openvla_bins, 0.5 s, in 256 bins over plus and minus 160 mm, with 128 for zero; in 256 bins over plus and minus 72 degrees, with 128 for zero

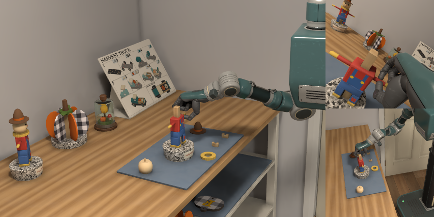R 67 36 1837, -37 86 36, -86 -46 23, 0, tips 18 37 106, 19 54 107, 6 45 63, -10 44 55, -22 42 50. Base. Camera 816, -5 -94 -35

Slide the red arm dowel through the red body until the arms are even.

130 131 127 105 144 86 0 128 128 128 128 128 128 128 128 128 128 128 128 128 128 128 128 128 128
